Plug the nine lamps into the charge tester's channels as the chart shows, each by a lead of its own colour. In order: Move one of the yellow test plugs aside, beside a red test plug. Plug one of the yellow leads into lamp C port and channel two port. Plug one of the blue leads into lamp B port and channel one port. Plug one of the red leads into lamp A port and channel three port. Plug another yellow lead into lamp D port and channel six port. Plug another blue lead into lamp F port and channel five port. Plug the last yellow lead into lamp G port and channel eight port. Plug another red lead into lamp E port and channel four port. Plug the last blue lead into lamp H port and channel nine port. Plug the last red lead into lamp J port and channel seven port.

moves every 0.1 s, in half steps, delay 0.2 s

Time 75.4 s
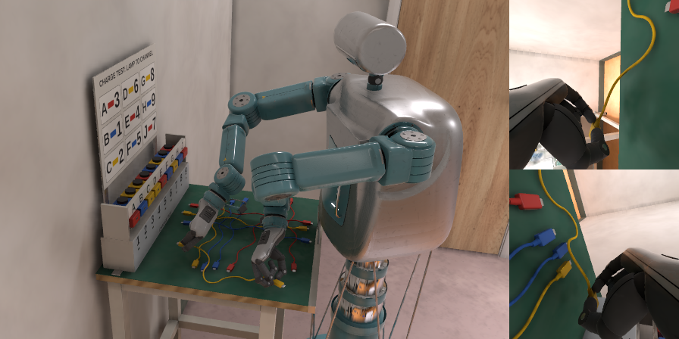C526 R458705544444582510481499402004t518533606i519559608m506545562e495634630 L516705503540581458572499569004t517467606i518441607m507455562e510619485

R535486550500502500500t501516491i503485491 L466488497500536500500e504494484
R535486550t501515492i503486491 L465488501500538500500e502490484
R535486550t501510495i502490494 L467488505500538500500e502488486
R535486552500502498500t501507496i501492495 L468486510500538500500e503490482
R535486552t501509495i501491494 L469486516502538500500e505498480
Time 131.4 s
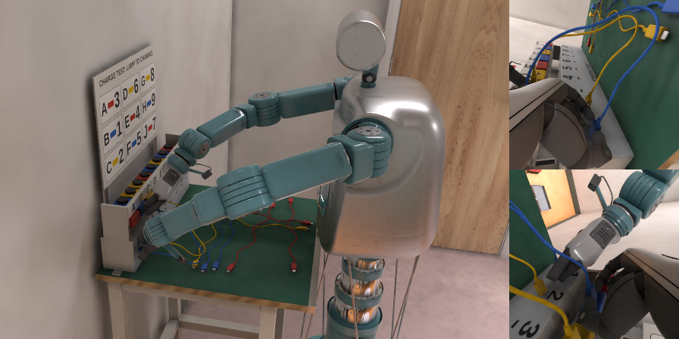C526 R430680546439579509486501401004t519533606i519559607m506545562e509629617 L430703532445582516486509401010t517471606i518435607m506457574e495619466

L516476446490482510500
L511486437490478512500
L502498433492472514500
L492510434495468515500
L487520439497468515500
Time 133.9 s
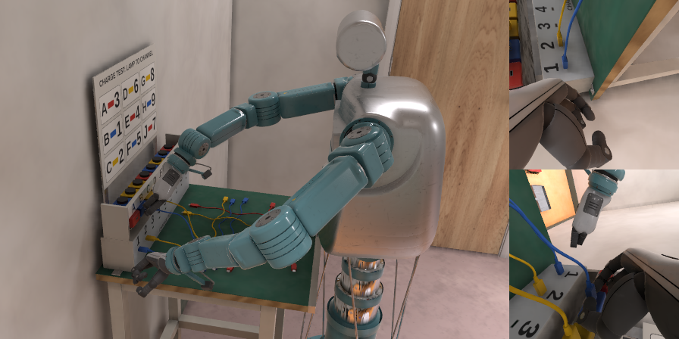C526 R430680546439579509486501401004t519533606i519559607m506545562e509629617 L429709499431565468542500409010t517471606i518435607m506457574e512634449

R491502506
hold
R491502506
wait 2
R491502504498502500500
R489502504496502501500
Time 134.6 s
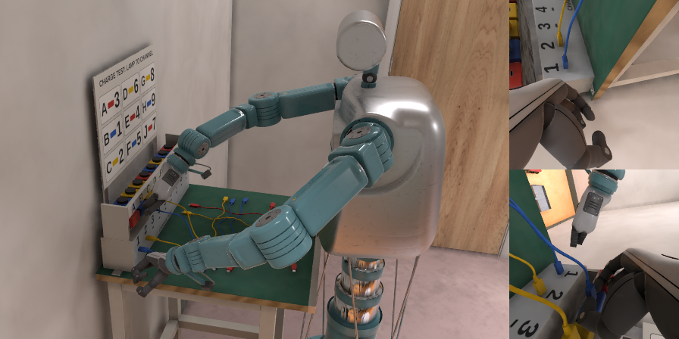C526 R430680546439579509486501401004t519533606i519559607m506545562e509629617 L429709499431565468542500409010t517471606i518435607m506457574e512634449

R489502506502500500500
R491502508508500499500
R491502506502502500500
R491502504494502501500
R489502506498500500500
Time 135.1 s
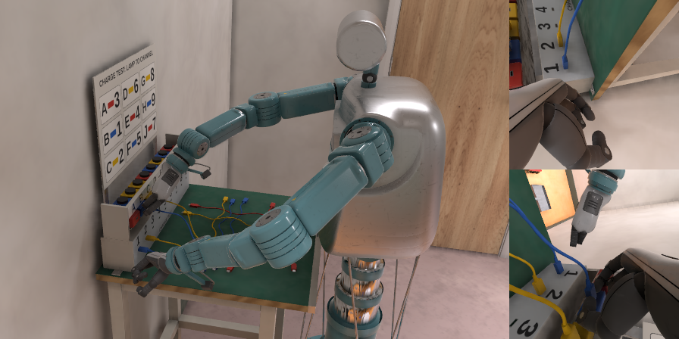C526 R430680546440579510486502401004t520533606i519559607m506545562e509629616 L429709499431565468542500409010t517471606i518435607m506457574e512634449

R489502508506500499500
R489502506504500499500
R489502504496500503500
R489502506
R489502506500502500500
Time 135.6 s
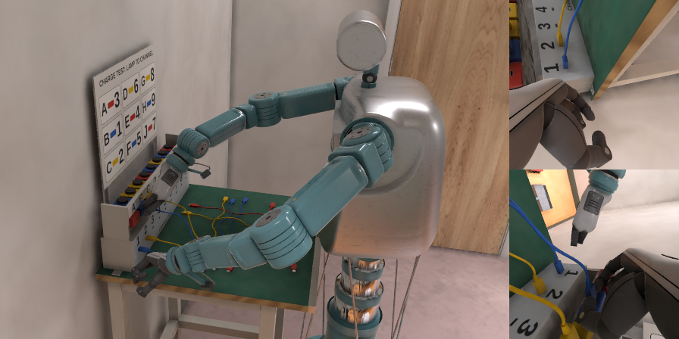C526 R429680546440579510486501401004t520533606i519559607m506545562e509629616 L429709499431565468542500409010t517471606i518435607m506457574e512634449

hold
hold
hold
Rt498516492
hold
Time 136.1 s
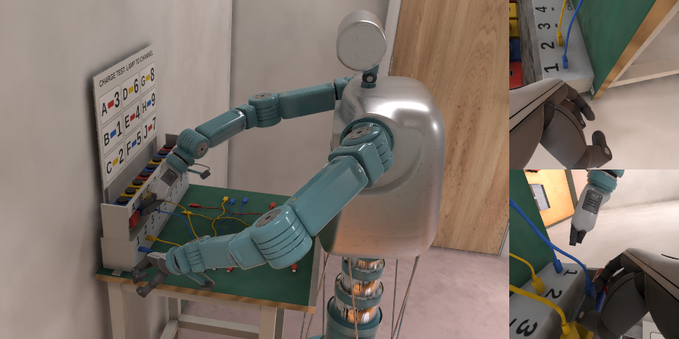C526 R429680546439579509485500401004t520533606i519559607m506545562e509629616 L429709499431565468542500409010t517471606i518435607m506457574e512634449

Rt499508496i501492496
R494502503t501500500i500499500e498492500
R496500503t500499500i500501500
R498500502t500498501i500502500
R504502501t499497500i500502500
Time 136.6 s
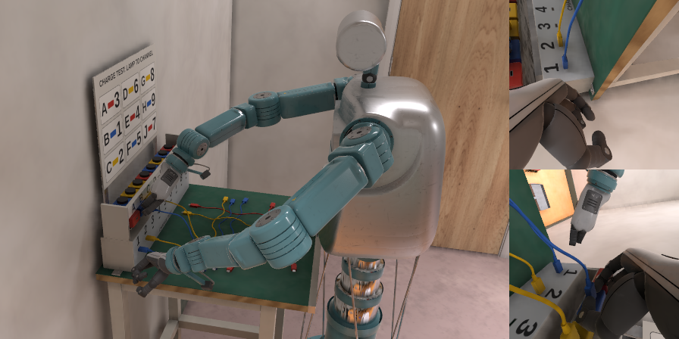C526 R429680546439579509485500401004t521533606i519559607m506545562e509628616 L429709499431565468542500409010t517471606i518435607m506457574e512634449

R514502497t500496501i500503500
R518500497t500497500
R520500496t499499500i499502500m500499502
R516500497m500499504
hold
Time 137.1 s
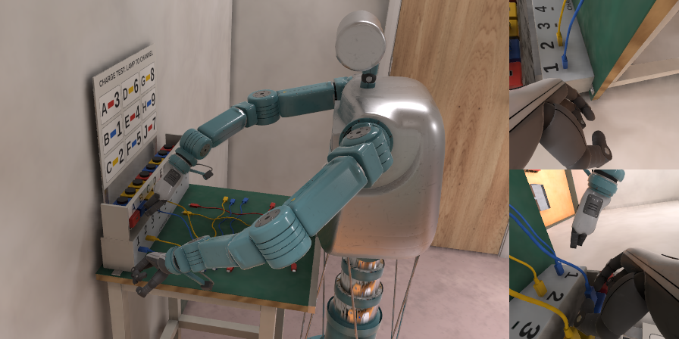C526 R432680546439579510485501401010t520529606i519563607m506545563e508628619 L429709499431565468542500409010t517471606i518435607m506457574e512634449

Ri500501500
R500500500t499500500i500501500m500500504
Rm500500506
Rt498500500m500500506
Rm500500505
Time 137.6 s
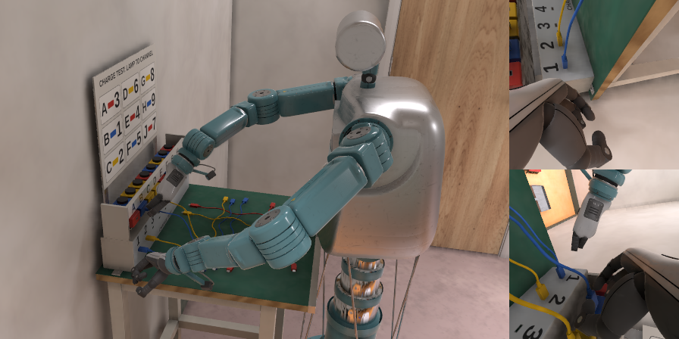C526 R433680546439579510485501401010t519529606i518564607m506544569e508628619 L429709499431565468542500409010t517471606i518435607m506457574e512634449

R506502499500498498500
R510506498
R512506498500498498500i499500500
R510506498499498496500
hold
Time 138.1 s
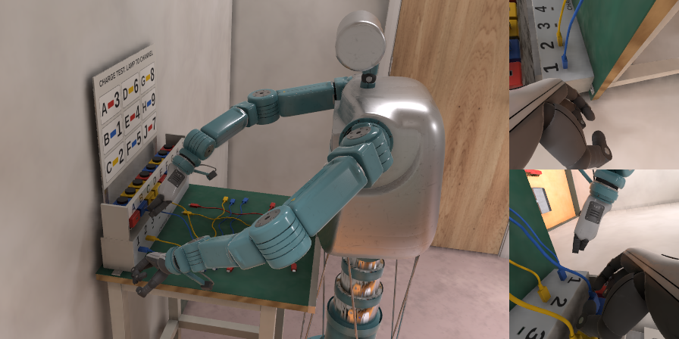C526 R434681545440580509486500401010t518529606i518564607m506544574e509628620 L429709499431565468542500409010t517471606i518435607m506457574e512634449

R502502500
hold
Rt500503500i500498500
Rt500505500i500495500
hold
Rt500500499i500499500
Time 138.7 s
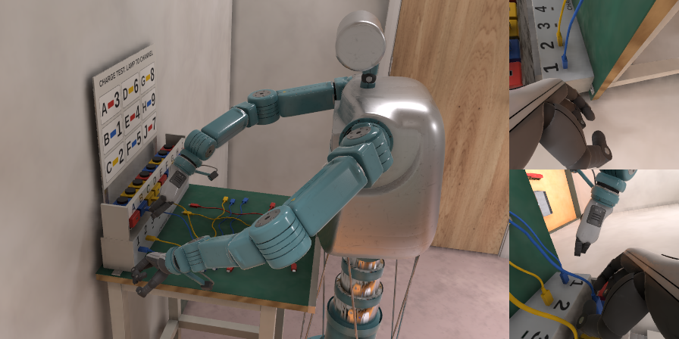C526 R435682545441580508487500401007t518531606i518563608m507544574e509628620 L429709499431565468542500409010t517471606i518435607m506457574e512634449

Rt501505497i501495497m500500498
Rt501510495i502490495m500500497
Rt501513494i502488494m500500497
Rt499495502i499503502m500500502
Rt500498501i500501501m500500502
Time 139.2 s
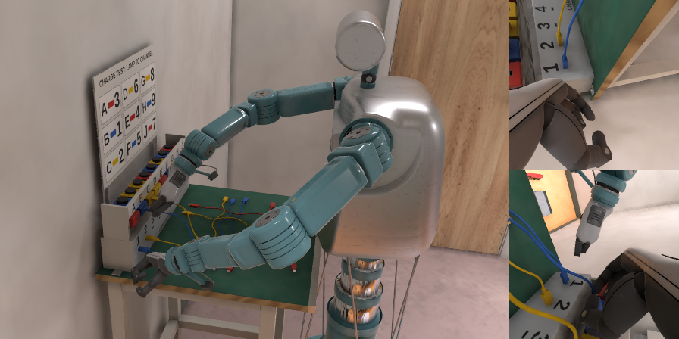C526 R435682545441580508487500401000t518538604i519556606m507544571e509628620 L429709499431565468542500409010t517471606i518435607m506457574e512634449

Rt500500501i500499500m500500499
Rt500499501i500502501m500500501
hold
hold
hold
hold
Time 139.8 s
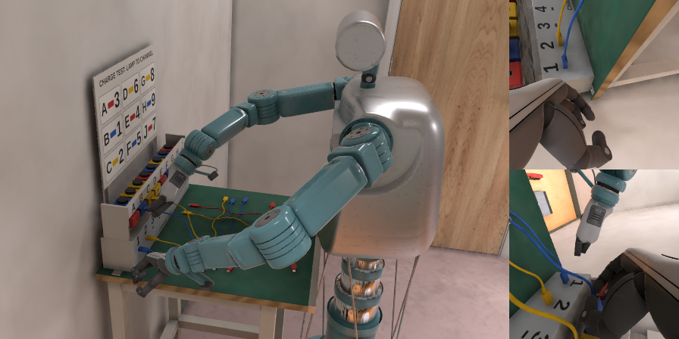C526 R435682545441580508487500401001t518535606i519559607m507544573e509628620 L429709499431565468542500409010t517471606i518435607m506457574e512634449

R498500500
R496500503
R494498501
R492498501500502500500t499500501
R490496502
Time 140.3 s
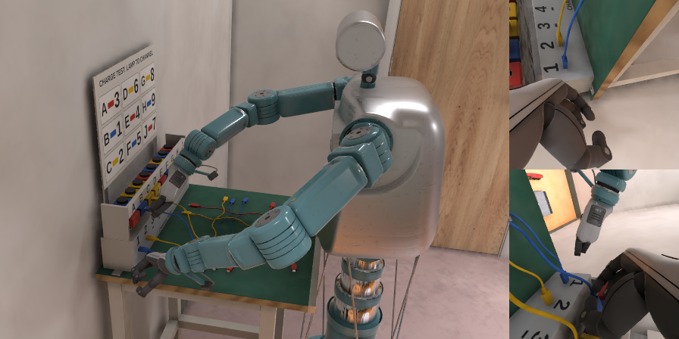C526 R435682545441581508487500401002t519535606i519559607m507544574e509628620 L429709499431565468542500409010t517471606i518435607m506457574e512634449

R490496502500502502500
R489498504500502502500t496500501
R487498505
R487498505t494500501
R484498503t493500501
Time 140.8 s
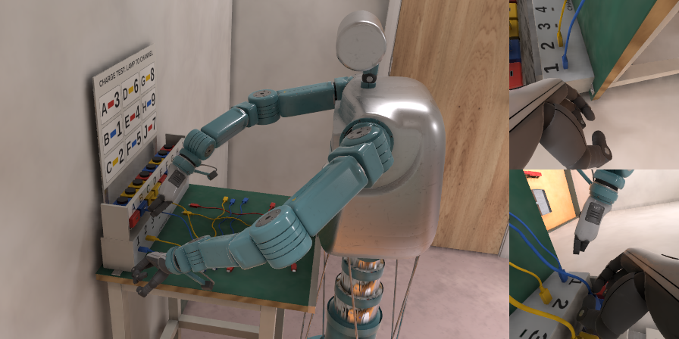C526 R434681545441580509485500401002t521535606i519559607m507544574e509628620 L429709499431565468542500409010t517471606i518435607m506457574e512634449

R482498503t492500501
R485500505t492500500
R483500507t491499500
Rt490499501
hold
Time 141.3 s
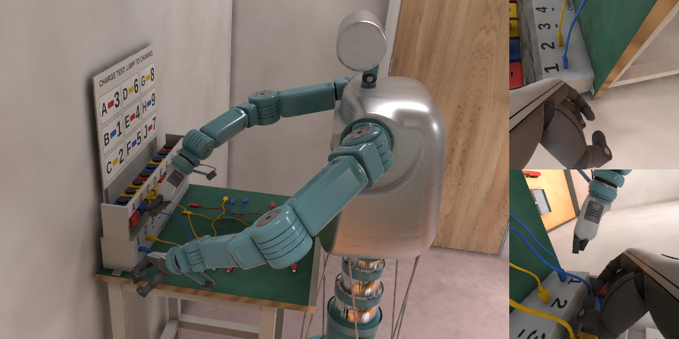C526 R434681545441581509485500401001t521536606i519559607m507544574e509628619 L429709499431564468542500409010t517471606i518435607m506457574e512634449

Rt489498502
hold
Rt489498502
Rt489498502
Rt489498502
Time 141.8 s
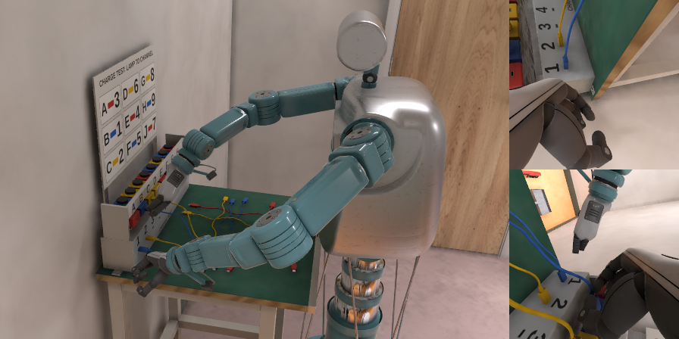C526 R434681545441581509485500401001t519535605i519559607m507544574e509628619 L429708499430564468542500409010t517471606i518435607m506457574e512634449

R483500507t488498502
R489500506
R492500503t488498503
R494500503
R494500503t490492503i499505500
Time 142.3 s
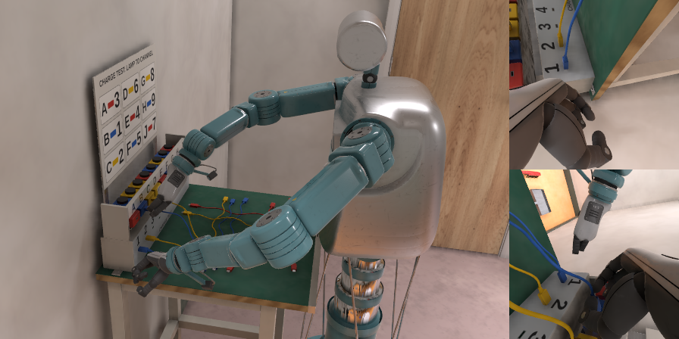C526 R435681545441580509485500401002t517535606i519559607m507544574e509628619 L429709499431564468542500409010t517471606i518435607m506457574e512634449

R493500505t491491502
Rt492491502
Rt494492501
Rt496493501
hold
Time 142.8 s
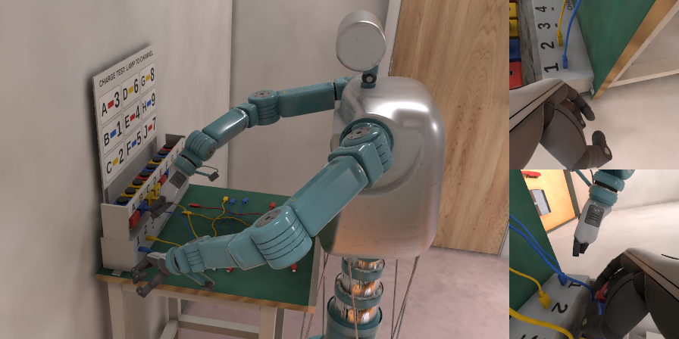C526 R435681544441580509485500401009t513530607i518564607m507544574e509629619 L429709499431565468542500409010t517471606i518435607m506457574e512634449

Rt499496501
Rt506503499
Rt506505498
Rt506505498
hold
